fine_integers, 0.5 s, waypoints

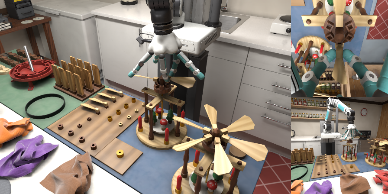R 532 262 1109, -1 14 -99, -59 80 11, 157, tips 0 -124 123, 112 -36 129, 7 9 148, -72 99 125, -11 -4 148. Base. Camera 1142 616 1509, -66 -49 -57, -58 81 -2
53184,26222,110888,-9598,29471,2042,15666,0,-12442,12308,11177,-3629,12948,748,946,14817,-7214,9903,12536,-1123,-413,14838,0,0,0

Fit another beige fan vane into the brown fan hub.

53243,26205,110303,-9617,29521,1873,14174,0,-12468,12285,11182,-3622,12957,-141,203,14201,-7263,9941,12491,-139,221,14223,4,0,0
